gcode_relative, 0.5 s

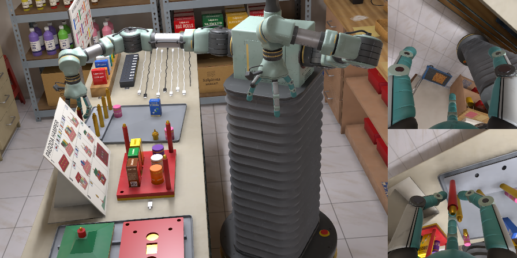R 421 -683 121, 0 0 -100, -93 37 0, 26, tips 0 -20 147, 18 11 147, -19 11 147. L 422 162 329, 0 0 -100, 0 -100 0, 142, tips 0 82 147, 71 -41 147, -71 -41 147. Base. Camera 1888 768 1124, -74 -46 -49, -49 87 -8

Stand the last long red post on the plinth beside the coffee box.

T1 G91 G1 X0.0 Y0.0 Z0.0 A0.0 B0.0 C0.0 S0.0
T1 M100 (thumb) 0.0 4.7 -1.7
T1 M100 (index) -4.7 -2.7 -1.6
T1 M100 (middle) 4.8 -2.7 -1.6
